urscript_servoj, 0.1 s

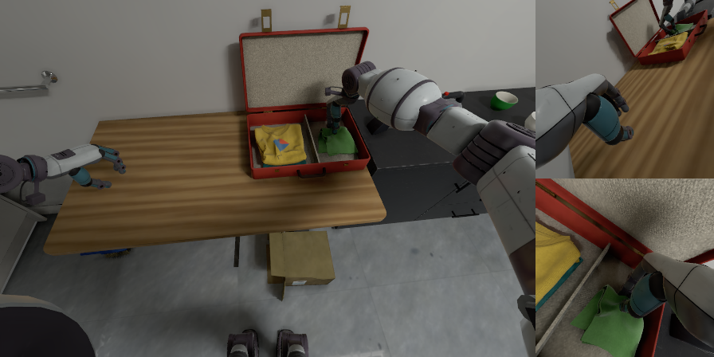R joints 72 34 -73 61 63 -65 22, 821 -272 52, -35 -4 -94, 93 8 -35, 2, tips 17 42 153, 30 63 154, 6 65 155. L joints -53 83 36 114 93 -20 -22, 506 480 153, 17 -10 -98, -86 47 -20, 35, tips 21 -30 153, 30 -85 155, 6 -86 154. Torso joints 559. Base. Head 0 56. Camera 112 0 727, 56 0 -83, 0 -100 0
servoj([1.2500, 0.5903, -1.2730, 1.0599, 1.1055, -1.1301, 0.3828]) # right
rq_move(250) # right
set_thumb([0.017, 0.042, 0.153]) # right
set_index([0.030, 0.063, 0.154]) # right
set_middle([0.006, 0.065, 0.155]) # right
servoj([-0.9295, 1.4433, 0.6221, 1.9857, 1.6258, -0.3449, -0.3800]) # left
rq_move(180) # left
set_thumb([0.021, -0.030, 0.153]) # left
set_index([0.030, -0.085, 0.155]) # left
set_middle([0.006, -0.086, 0.154]) # left
set_torso([0.559])
set_base([0.000, 0.000, 0.0000])
set_head([0.0014, 0.9798])

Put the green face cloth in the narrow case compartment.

servoj([1.2510, 0.5788, -1.2717, 1.0454, 1.0955, -1.1416, 0.4259]) # right
rq_move(255) # right
set_thumb([0.023, 0.058, 0.149]) # right
set_index([0.029, 0.054, 0.151]) # right
set_middle([0.006, 0.061, 0.152]) # right
servoj([-0.9295, 1.4433, 0.6220, 1.9856, 1.6267, -0.3448, -0.3807]) # left
set_index([0.031, -0.085, 0.155]) # left
set_base([0.000, 0.000, -0.0001])
